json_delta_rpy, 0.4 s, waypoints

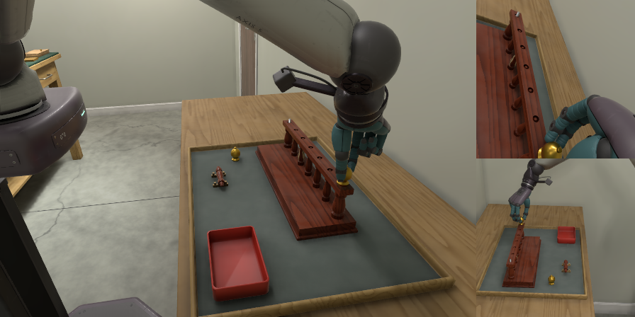R 640 -152 992, 0 -1 -100, 62 79 -1, 18, tips 16 31 123, 23 63 124, 6 65 124, -10 42 56, -22 41 51. Base. Camera 393 -567 1265, 13 87 -48, 99 -16 -2

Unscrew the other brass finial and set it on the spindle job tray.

{"arm": {"position": {"x": -0.8, "y": -2.9, "z": 1.1}, "rotation": {"roll": 1.0, "pitch": -0.2, "yaw": 51.2}, "grip": 0.03, "thumb": {"thumb_x": 1.7, "thumb_y": 21.5, "thumb_z": -7.3}, "index": {"index_x": -1.4, "index_y": -8.6, "index_z": -2.4}, "middle": {"middle_x": -0.2, "middle_y": -10.3, "middle_z": -3.8}, "ring": {"ring_x": 0.2, "ring_y": -0.1, "ring_z": 0.1}, "little": {"little_x": 0.5, "little_y": -0.3, "little_z": 0.2}}}
